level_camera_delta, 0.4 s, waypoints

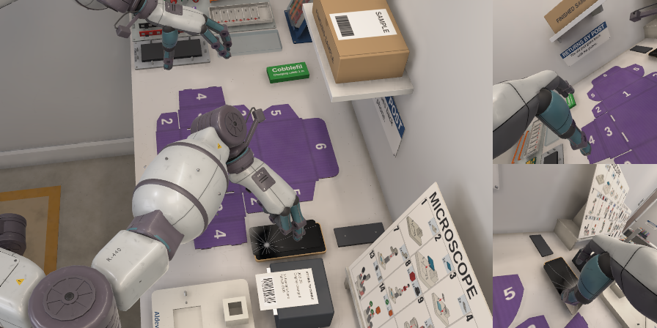R 74 1051 625, 15 99 -5, 66 -14 -74, 48, tips 27 13 154, 21 109 154, 9 54 95. L -117 950 1018, 19 98 3, -97 19 -13, 119, tips 21 14 152, 30 -130 154, 6 -130 154. Base. Camera 1132, 0 81 59, 100 0 0

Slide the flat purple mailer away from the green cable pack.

R500500500500500500487t550612439i514563472m498629537
